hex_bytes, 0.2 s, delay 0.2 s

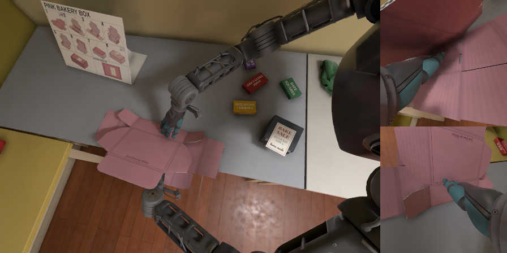R -83 697 251, 31 94 16, -84 35 -42, 28, tips 55 104 74, 29 140 101, 4 153 102, -18 145 98. L -187 789 77, -4 99 14, 17 14 -98, 30, tips 55 -104 74, 26 -144 97, 2 -153 103, -18 -145 97. Base. Camera 1545, -8 95 31, 100 9 0

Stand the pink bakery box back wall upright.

7FE7E9867800800800AC38008008007F18047F7800800800800800800800800800800800800D94800800800800800800800800800800800800800800800
